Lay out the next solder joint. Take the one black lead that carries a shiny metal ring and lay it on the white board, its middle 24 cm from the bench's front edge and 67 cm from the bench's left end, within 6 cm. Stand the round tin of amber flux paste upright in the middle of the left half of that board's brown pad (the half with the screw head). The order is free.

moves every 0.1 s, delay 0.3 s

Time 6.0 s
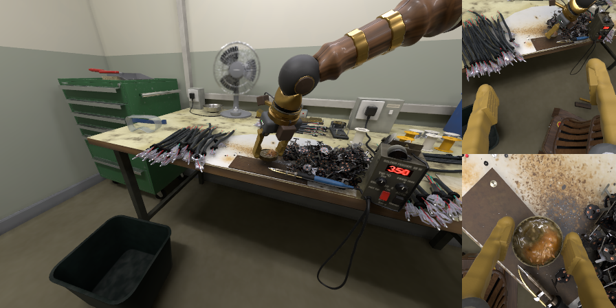C527 R525551354492592539598500520055e596464309 L436483294565549558576465445100e387427189

R486513499
R493514499
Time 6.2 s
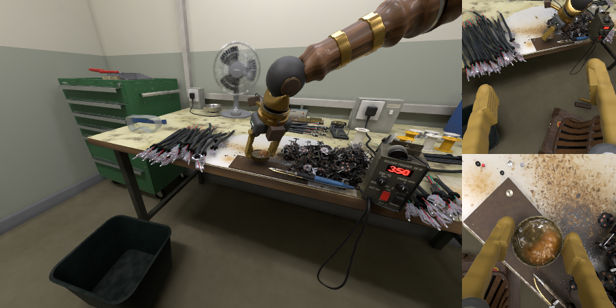C527 R519551355492592539598500520055e591464311 L436483294565549558576465445100e387427189

R498510498
R500505498
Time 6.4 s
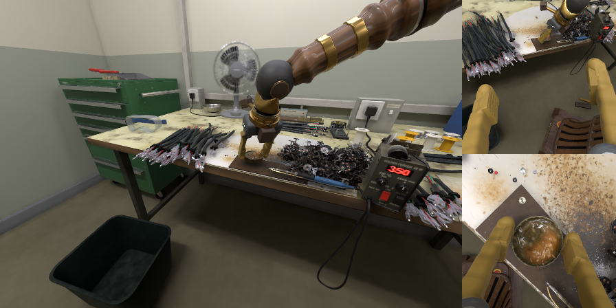C527 R515553355492592539598500520055e586465313 L436483294565549558576465445100e387427189

hold
hold
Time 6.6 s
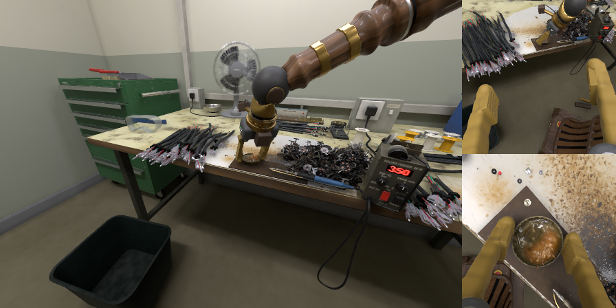C527 R514556355492592539598500520055e584466314 L436483294565549558576465445100e387427189

R501500498500500500516
hold
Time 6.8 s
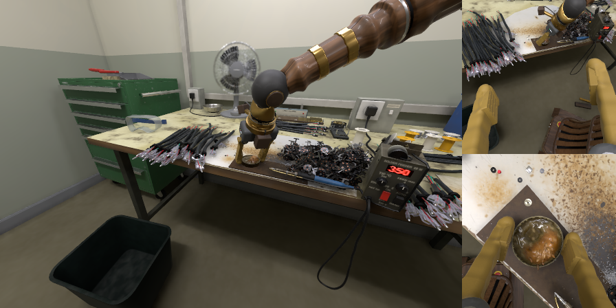C527 R514556355492592539598500520055e583467314 L436483294565549558576465445100e387427189

hold
hold
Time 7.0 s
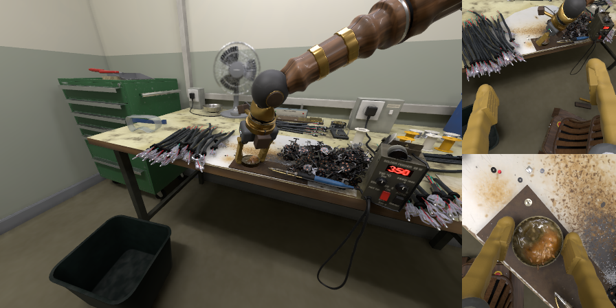C527 R514556355492592539598500520055e583467314 L436483294565549558576465445100e387427189

R501497498
R501488499501502500500
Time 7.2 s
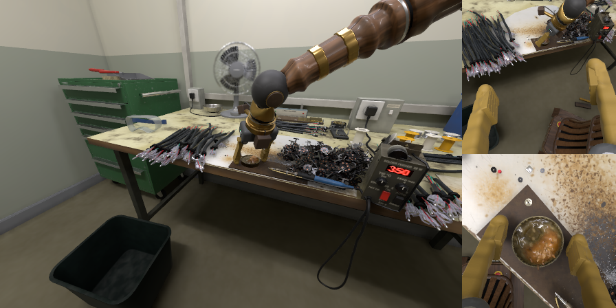C527 R514557355492592539598500520072e583467314 L436483294565549558576465445100e387427189

R500477500501505501500
R498468504502510502500
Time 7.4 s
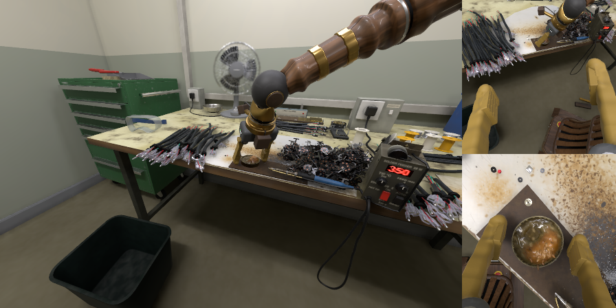C527 R514557355492592539598500520072e583467314 L436483294565549558576465445100e387427189

R495466508502515504500
R491471513503518505500
